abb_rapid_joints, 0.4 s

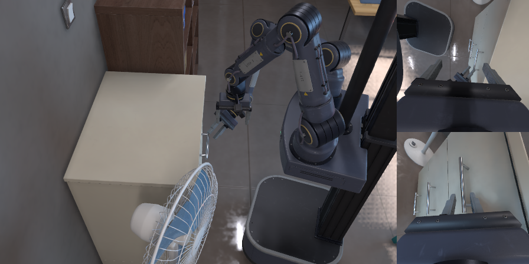R joints 28 87 11 93 -80 -34 -80, 475 -30 102, 41 78 -47, 59 16 79, 34. L joints -45 34 -29 120 -6 36 130, 365 99 347, 0 0 -100, 96 27 0, 99. Torso joints 539. Base. Camera 171 1078 1323, 22 -65 -73, -95 -33 0
T_ROB_R: MoveAbsJ [28.4,87.0,10.8,93.4,-79.8,-34.4,-79.5], vmax, fine, tool0;
T_ROB_R: g_MoveTo 33.7;
T_ROB_L: MoveAbsJ [-44.7,34.2,-29.1,120.3,-5.6,35.7,129.5], vmax, fine, tool0;
T_ROB_L: g_MoveTo 99.5;
Set_torso [538.6];
Set_base [0.0,0.0,0.0];

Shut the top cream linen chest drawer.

T_ROB_R: MoveAbsJ [35.0,77.7,6.4,104.6,-85.3,-38.8,-80.0], vmax, fine, tool0;
Set_base [0.0,0.2,0.0];
